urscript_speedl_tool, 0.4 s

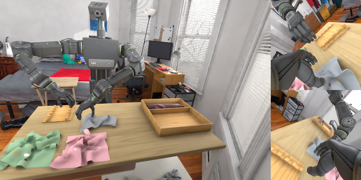R -360 395 684, 7 100 1, 98 -7 19, 44, tips 13 11 104, 18 67 105, 3 67 105, -11 68 102, -23 69 92. L -240 440 655, 0 100 0, 97 0 25, 50, tips 13 -8 104, 18 -71 105, 3 -71 105, -11 -71 102, -23 -73 92. Base. Camera 499, 3 37 93, 100 -8 0

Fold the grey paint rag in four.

speedl(in_tool([0.000, 0.000, 0.000, 0.00, 0.00, 0.00]), a=5) # right
rq_move(117) # right
set_thumb([0.000, 0.000, 0.000]) # right
set_index([0.000, 0.000, 0.000]) # right
set_middle([0.000, 0.000, 0.000]) # right
set_ring([0.000, 0.000, 0.000]) # right
set_little([0.000, 0.000, 0.000]) # right
speedl(in_tool([-0.063, 0.031, -0.029, 0.00, 0.00, 0.00]), a=5) # left
rq_move(96) # left
set_thumb([0.000, 0.000, 0.000]) # left
set_index([0.000, 0.000, 0.000]) # left
set_middle([0.000, 0.000, 0.000]) # left
set_ring([0.000, 0.000, 0.000]) # left
set_little([0.000, 0.000, 0.000]) # left
set_base([0.000, 0.000, 0.000])
